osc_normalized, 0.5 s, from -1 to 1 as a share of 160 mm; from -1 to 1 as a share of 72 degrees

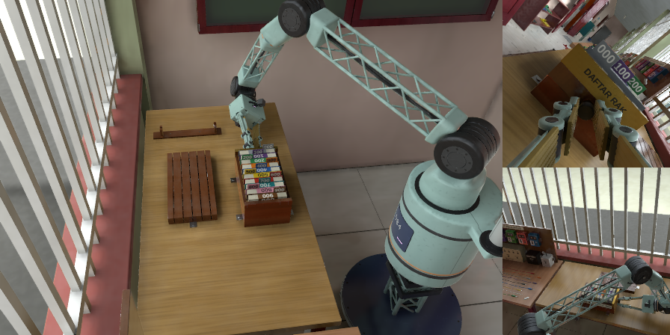R 591 -338 59, -1 98 -18, 77 12 63, 23. Base. Camera 798 876 1156, -12 -71 -69, -99 14 2

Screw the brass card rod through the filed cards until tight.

[-0.002, 0.002, 0.000, 0.002, -0.131, 0.024, 0.57, 0.000, 0.000, 0.000]
